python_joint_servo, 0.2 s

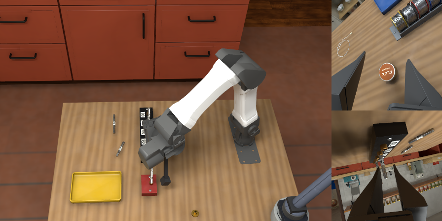R joints 27 13 112 63 145 105, 375 -268 63, 30 -76 -57, 95 31 7, 24. L joints -35 -63 165 32 56 107, 286 300 111, 82 -11 -57, -49 -64 -59, 75. Camera 461 502 1129, -10 -64 -76, -99 11 4
right.servo_j([0.470, 0.224, 1.960, 1.098, 2.523, 1.830])
right.gripper.move(0.024)
left.servo_j([-0.610, -1.107, 2.879, 0.551, 0.982, 1.869])
left.gripper.move(0.075)

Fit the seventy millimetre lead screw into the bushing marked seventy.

right.servo_j([0.465, 0.224, 1.960, 1.089, 2.525, 1.818])
